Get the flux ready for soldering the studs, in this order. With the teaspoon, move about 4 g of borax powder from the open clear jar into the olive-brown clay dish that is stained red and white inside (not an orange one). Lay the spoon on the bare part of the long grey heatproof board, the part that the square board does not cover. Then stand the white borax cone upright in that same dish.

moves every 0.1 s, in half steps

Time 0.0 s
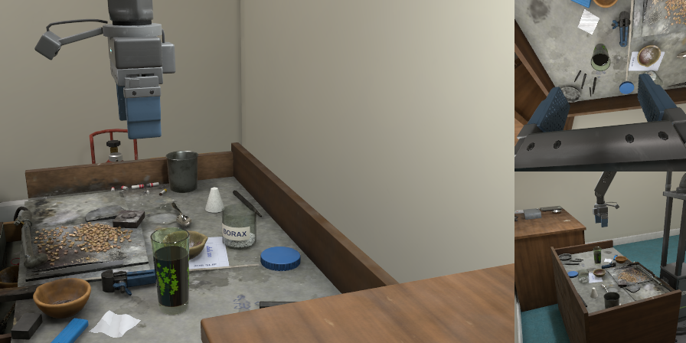C519 R463546430500600500469500595094

R500500500500500500460
R499506510500504500460
R498514526500512500460
R498528552500526500500
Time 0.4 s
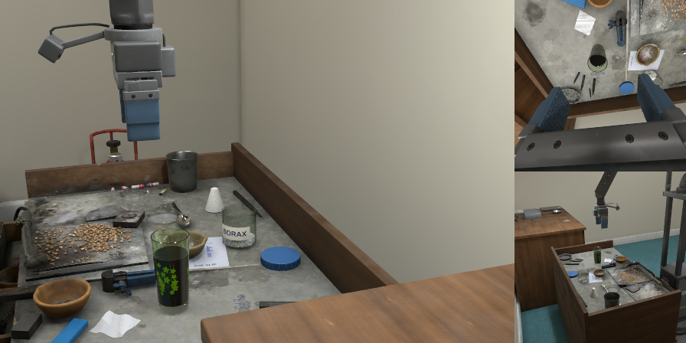C519 R463548433500600500472500596092

R497544579501538499460
R494556601503548500460
R493562611503554500460
R495564613501556499460
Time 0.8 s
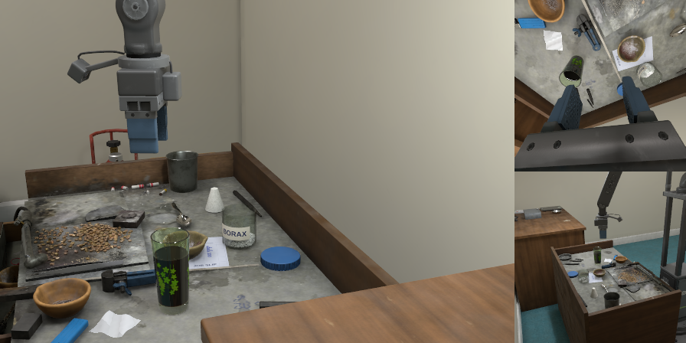C519 R462560455501600501510499600052

R495564613501556499468
R494562615503556497500
R494562615503556497500
R493562613503556500500
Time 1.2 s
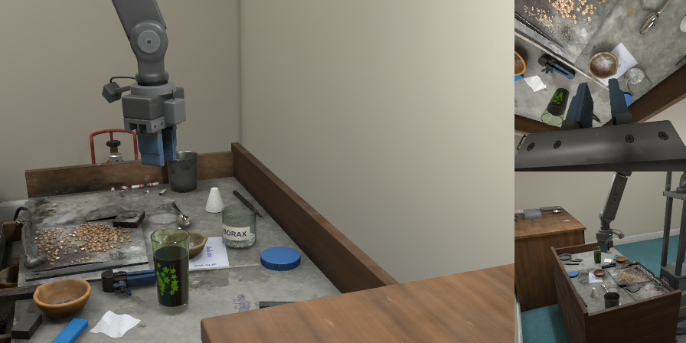C519 R461574479502600501548498588024

R494562612503556500500
R495562613504556498500
R495564613503556497500
R495562613501556499500
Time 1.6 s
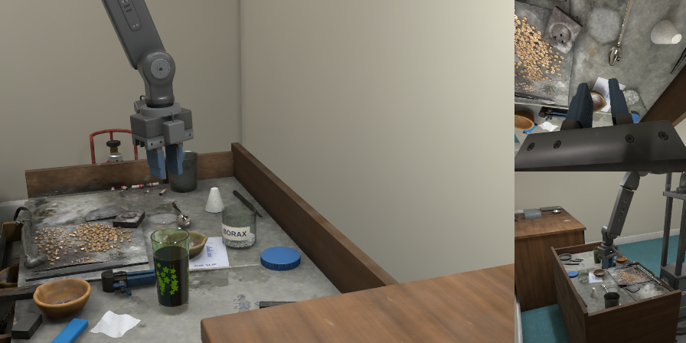C519 R459587503504600501578496562024

R495562611503556500500
R496560598504550498500
R498560575503538497500
R500556547501524499500
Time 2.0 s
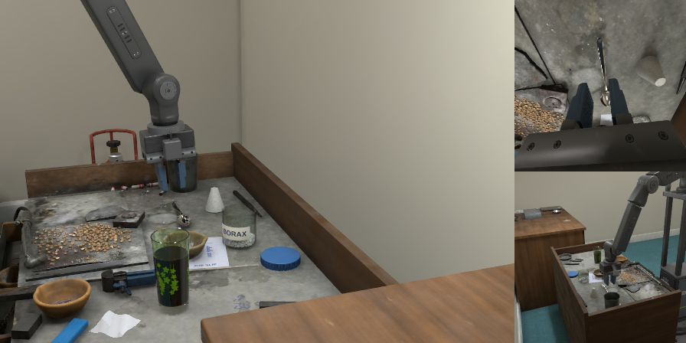C519 R459600521505600501594495534024

R502552521
R503542506
R503528500
R503514500
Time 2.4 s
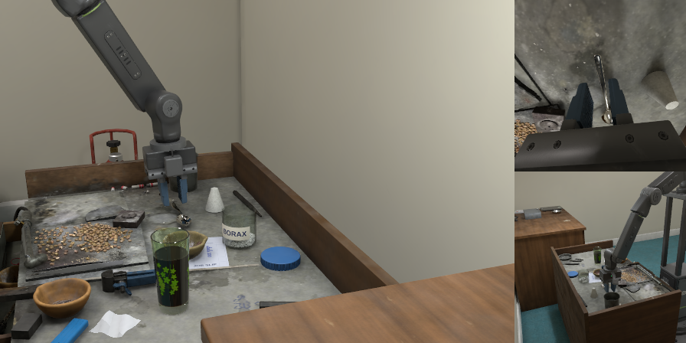C519 R459607523505600502595495532024

hold
R500502500
hold
hold
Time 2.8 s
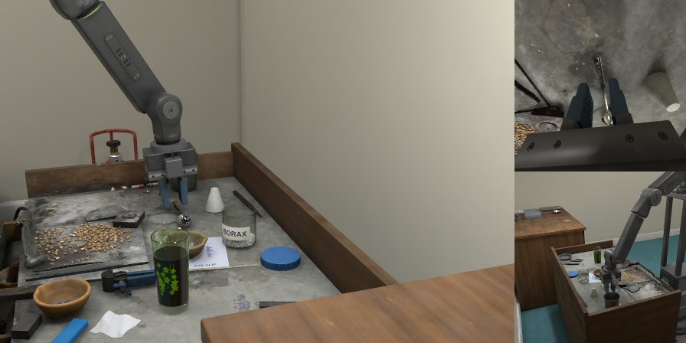C519 R459608523505600502595495532024

R500500500500502500493
R503504503
R506506505
R504508507
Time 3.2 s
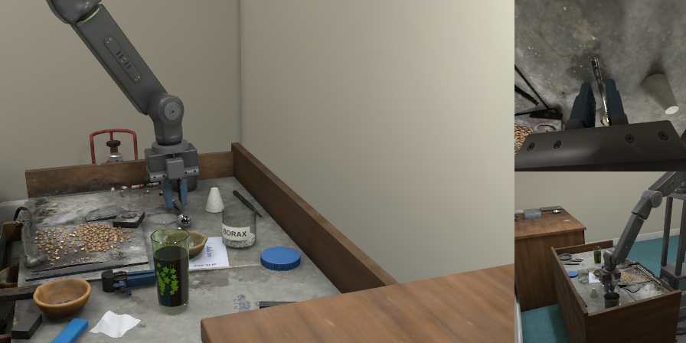C519 R460609523505600502595495531017

R502510504
R500510500
R501510499
R501510499
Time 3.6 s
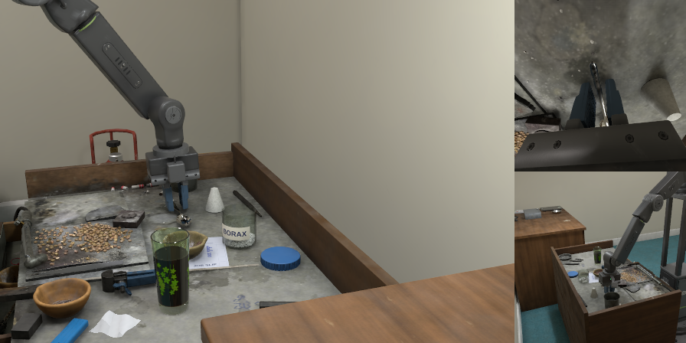C519 R460611524505600502595495531017

R500512500
R500510500
hold
hold
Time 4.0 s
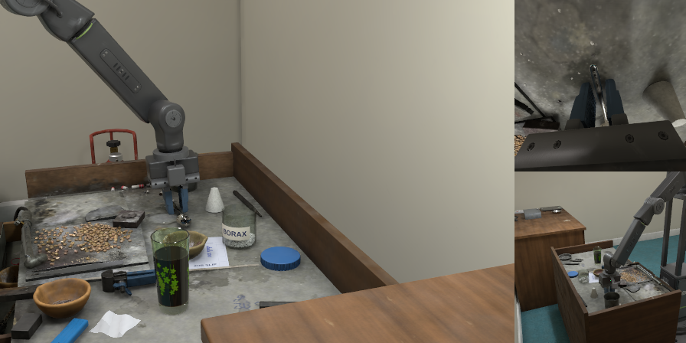C519 R460612524505600502595495531017

R500500500
hold
hold
hold
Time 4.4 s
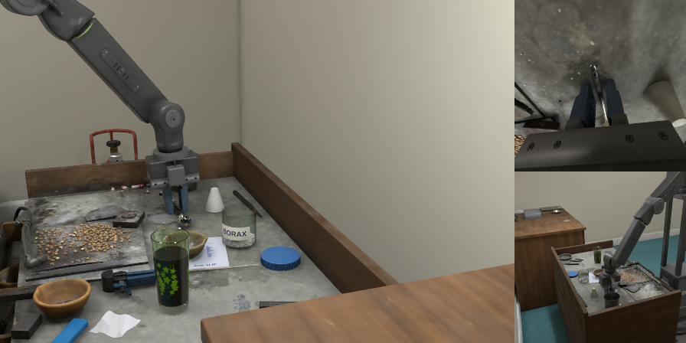C519 R460612524505600502595495531017

hold
hold
R501492501500502500483
R500480500
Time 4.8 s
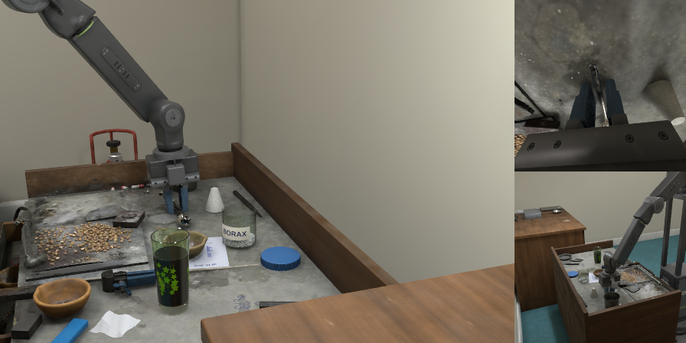C519 R460611524505600502595495530016

R506464497504506501500
R511452494509512503500
R519446491513520504500
R527444489517526505500
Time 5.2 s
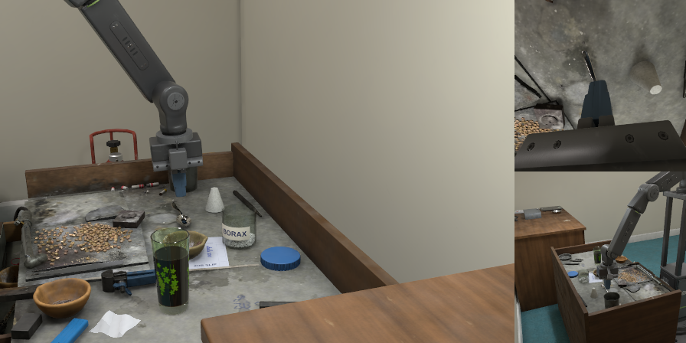C519 R463601522504600508598495520000

R528444488520530505500
R529444489519530504500
R529444489517530505500
R528446488517528505500
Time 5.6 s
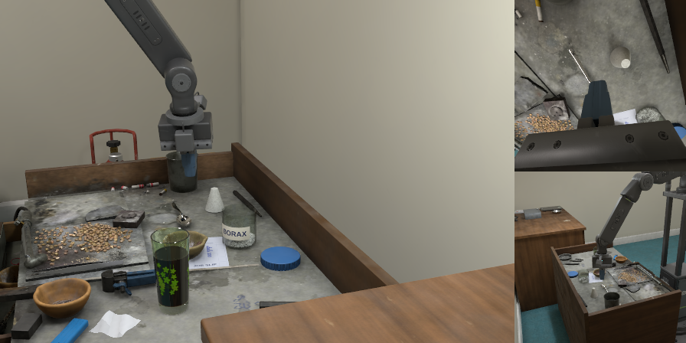C519 R468591520504598520600496500000

R524458489516522504500
R517470494511516502500
R508484497506508503500
hold
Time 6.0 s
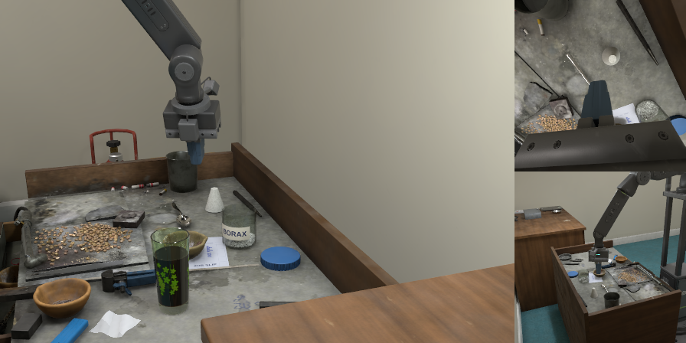C519 R472584519505596527599499488000

hold
hold
hold
R494508503496494499524
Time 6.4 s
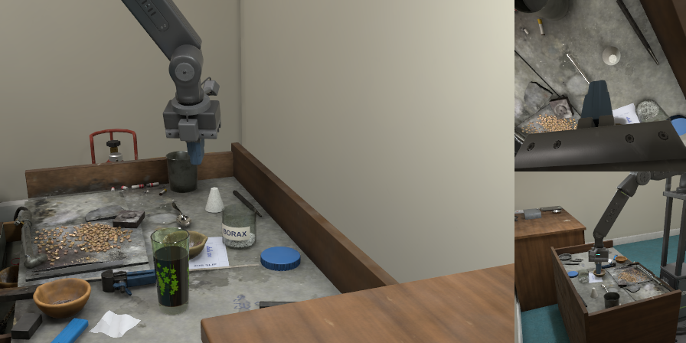C519 R472584519504596527599499488000

R487518505493488496500
R479530508488480495500
R472540509483474492500
R468546511481470491500
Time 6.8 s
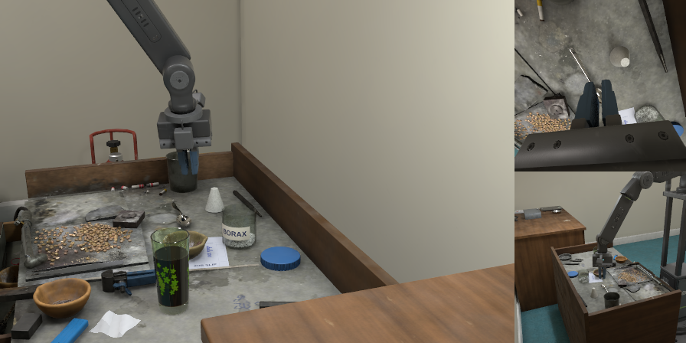C519 R467591520505598518600494504013

R466546512481470491500
R466546512480470492500
R469546512481470491500
R478548509486476492500
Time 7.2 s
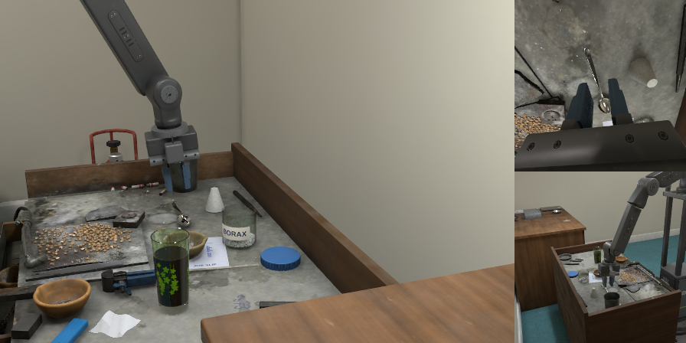C519 R461601523509599506596490526024

R486546506488484495500
R494536503
R499524501
R501512501
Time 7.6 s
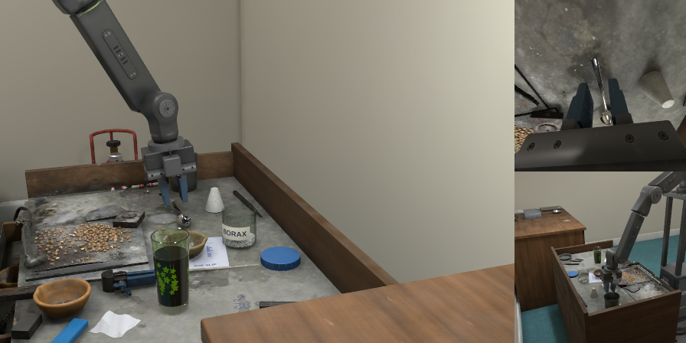C519 R459607523510599503594490531024

hold
hold
hold
R501502499500500500493
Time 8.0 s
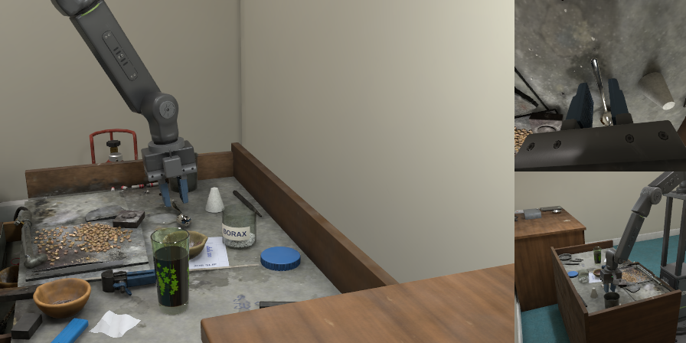C519 R460608524510599503594490531024

R503506500
R503510500
R500512500
R500512500
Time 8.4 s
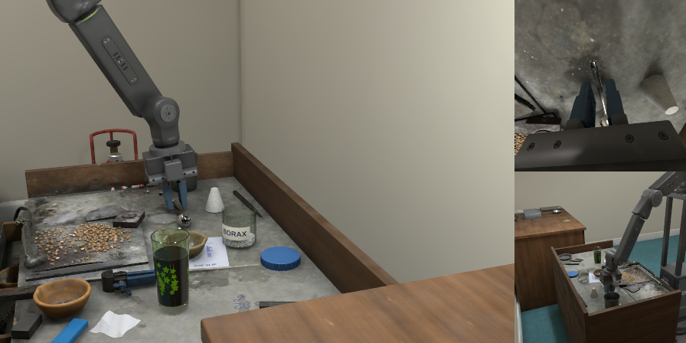C519 R460610524510599503594490531017

R501510501
R500510500
R501510499
R501510499
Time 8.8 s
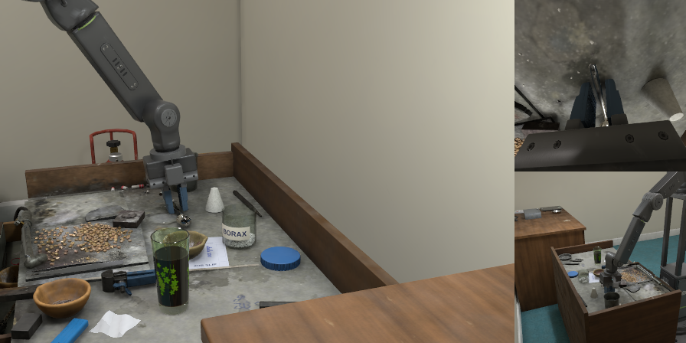C519 R460611524510599503594490531017

R501510501
R500500500
hold
hold
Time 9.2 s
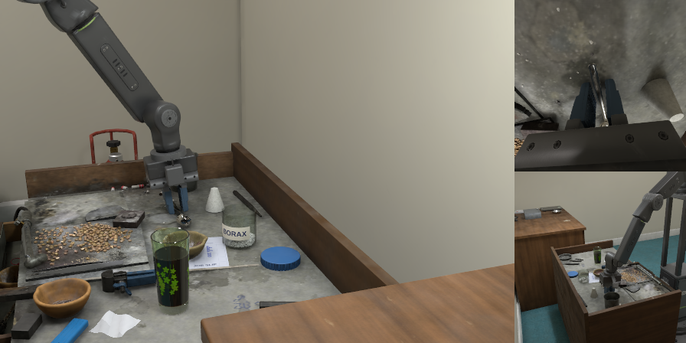C519 R460612523510599503594490531017

hold
hold
hold
R501500501500500500483
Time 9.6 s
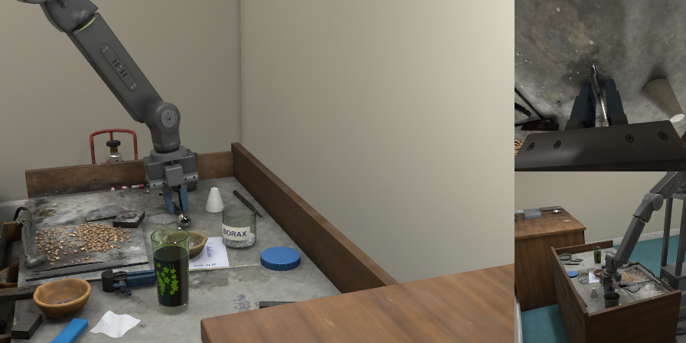C519 R460612524510599503594490531017

hold
hold
hold
hold
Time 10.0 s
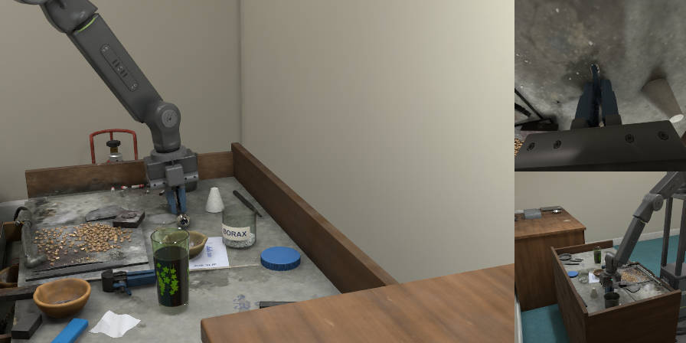C519 R460612524510599503594490531008

hold
hold
R500492500
R499482499
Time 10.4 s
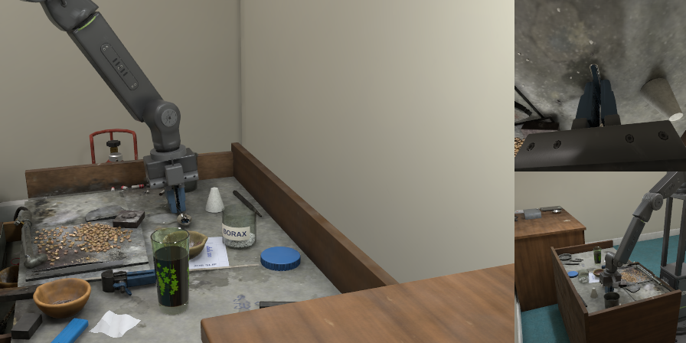C519 R460611524510599503594490531007

R503466497504504501500
R508454494509512503500
R518446492512520505500
R525446491516524507500
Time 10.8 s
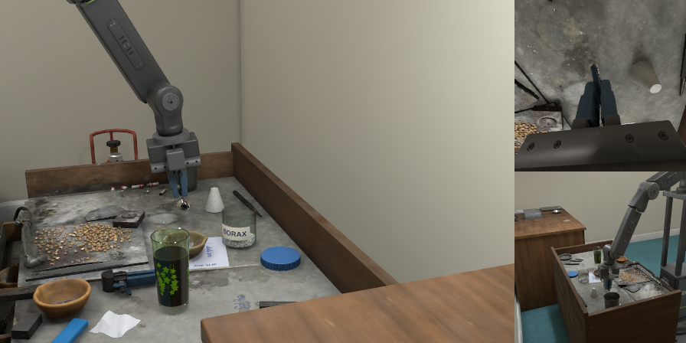C519 R462603523509599508597490523007

R529444489519528509500
R529444489519528509500
R529444489517528508500
R528446488517528508500
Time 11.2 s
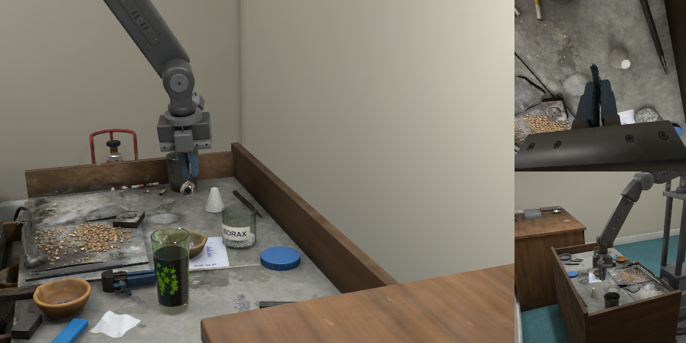C519 R468591520506598519600494502007

R524454489516524507500
R518466492512518505500
R510482495506510503500
hold
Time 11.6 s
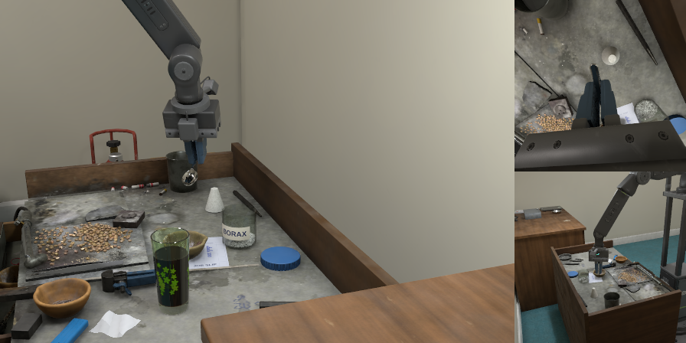C519 R472583519505596527599498488007

hold
R517494494507508498500
R532488486517518497500
R551480474528530493500
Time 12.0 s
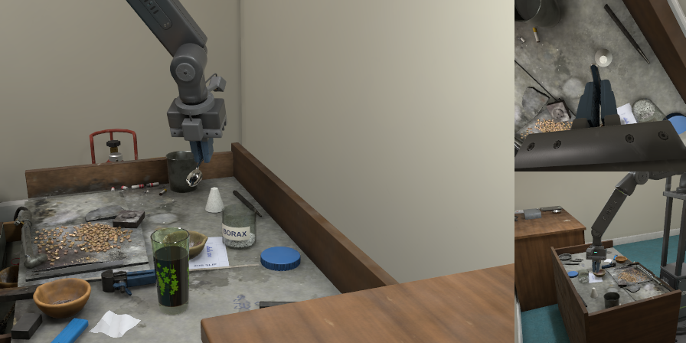C519 R475582517508594532598497482007

R563474468534540490500
R568470459536544487500
R566472455536544485500
R563474452536544482500
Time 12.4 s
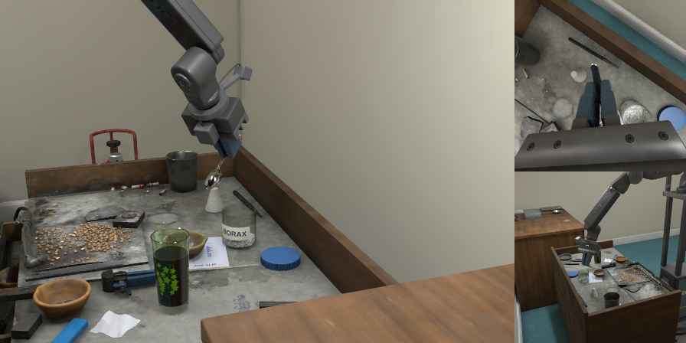C519 R489577509528582549588498453007

R556478451533546479500
R549480453530548476500
R542486452526548475500
R537490455523548475500
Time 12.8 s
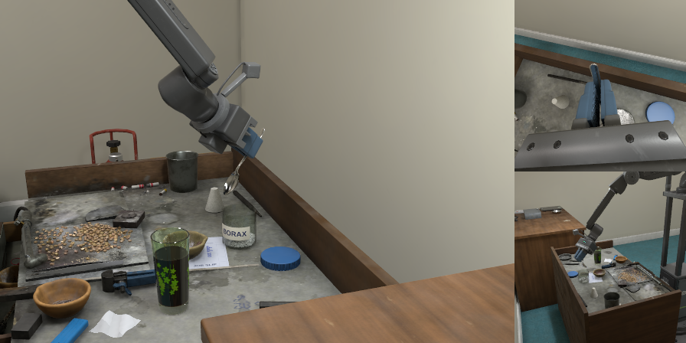C519 R500572498561562549564498423007

R531492458520548475500
R521504462518540475500
R512518467513532474500
R505536480509520478500
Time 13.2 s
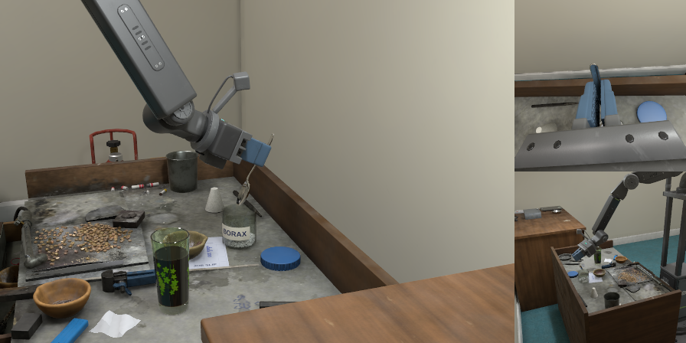C519 R504575491582544536541499409007

R500550492507508484500
R499558499
R497558500504500496500
R500544500
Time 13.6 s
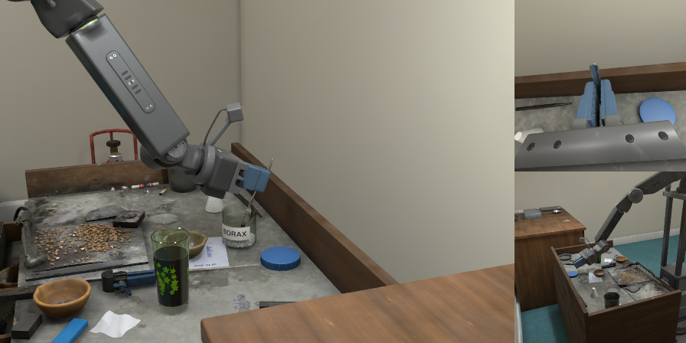C519 R504585490585538536540499408007

R497532500
R500518500499500501500
R497514500496500504500
R497510500495500509500
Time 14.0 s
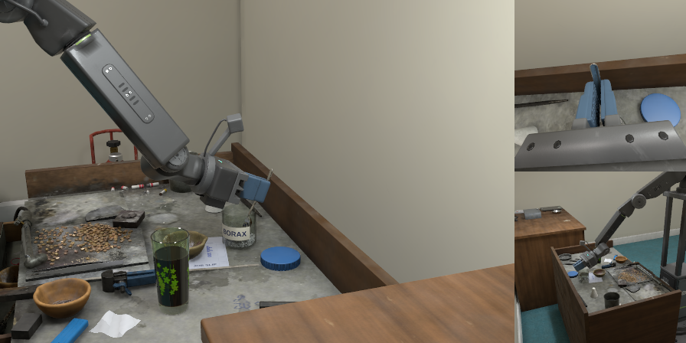C519 R504590490585540536540499408007

R496510499493500516500
R493512496494500519500
R493510496491500519500
R491510497492500517500
